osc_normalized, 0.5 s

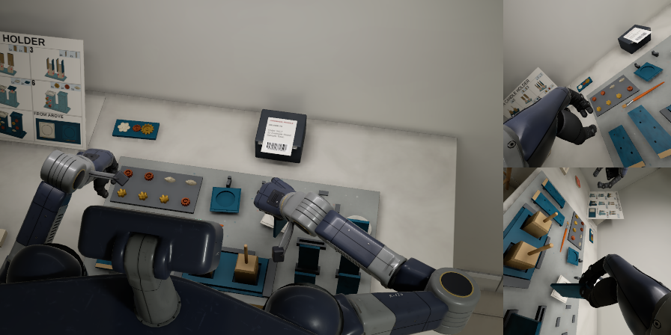R 492 -107 176, 41 -12 -90, 38 93 5, 0, tips 15 38 124, 25 54 125, 6 53 125, -10 42 56, -20 38 54. L 460 272 225, 0 -1 -100, -100 0 0, 22, tips 15 -28 125, 23 -65 125, 6 -65 125, -10 -40 67, -21 -39 60. Base. Camera -419 -242 1621, 57 12 -81, 18 -98 -2

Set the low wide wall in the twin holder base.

[-0.034, 0.127, 0.005, 0.006, -0.017, 0.577, 1.00, 0.000, 0.000, 0.000, 0.000, 0.000, 0.000, 0.000, 0.000, 0.000, 0.000, 0.000, 0.000, 0.000, 0.000, 0.000, 0.000, 0.000, 0.000, 0.000, 0.000, 0.000, 0.54, 0.000, 0.000, 0.000, 0.000, 0.000, 0.000, 0.000, 0.000, 0.000, 0.000, 0.000, 0.000, 0.000, 0.000, 0.000, 0.000, 0.000, 0.000]
